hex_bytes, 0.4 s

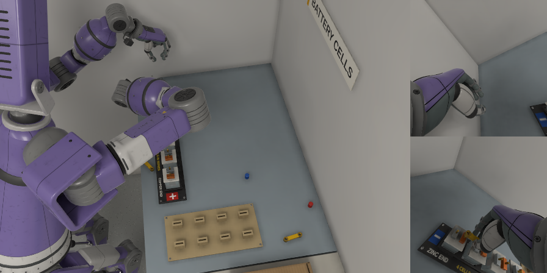R -182 1061 809, -2 100 -1, 99 2 15, 7, tips 14 34 124, 23 56 125, 6 55 125, -11 43 56. L -203 938 1022, 0 100 0, -91 0 -42, 18, tips 15 -30 124, 23 -63 126, 7 -64 125, -10 -40 66. Base. Camera 1179, -3 82 58, 100 4 0

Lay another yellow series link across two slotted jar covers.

7FC801859800800800FFF800800800800800800800800800800800800800800800800800800CFB800800800800800800800800800800800800800800800
